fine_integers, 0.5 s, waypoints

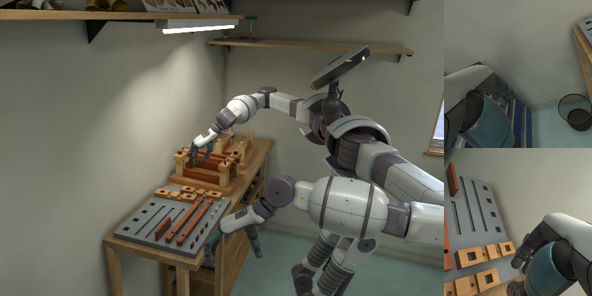R 610 -273 231, 13 -22 -97, 93 37 4, 22, tips 21 37 153, 30 79 155, 5 79 154. L 478 496 265, 0 0 -100, -100 0 0, 119, tips 22 14 152, 30 -130 154, 6 -130 154. Base. Camera 547 1305 920, -3 -93 -37, -100 2 2
61012,-27347,23056,16307,24025,-1675,2186,2085,3704,15307,2980,7922,15478,539,7937,15427,47849,49645,26540,22217,-22210,-43,11900,2152,1359,15192,2990,-12964,15358,580,-13016,15447,0,0,0

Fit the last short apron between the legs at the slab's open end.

68584,-9629,21270,20666,21035,-2177,2192,2086,3716,15307,2983,7919,15480,537,7940,15428,47864,49645,26563,22212,-22211,-20,11900,2152,1358,15193,2991,-12961,15359,581,-13015,15447,-8,-3,0
